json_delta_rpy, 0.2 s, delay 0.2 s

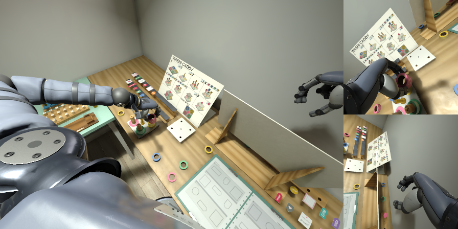R 530 -171 442, 0 0 -100, 82 57 0, 35, tips 15 22 124, 24 72 125, 7 71 125, -10 40 66, -22 39 60. L 424 336 173, 0 0 -100, -93 37 0, 37, tips 15 -20 124, 24 -72 125, 6 -72 125, -10 -43 56, -22 -42 51. Base. Head 30 52. Camera 115 38 728, 53 31 -79, 50 -87 0

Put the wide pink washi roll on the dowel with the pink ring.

{"right": {"grip": 0.35}, "left": {"position": {"x": -1.9, "y": 49.3, "z": -9.6}, "grip": 0.23}}
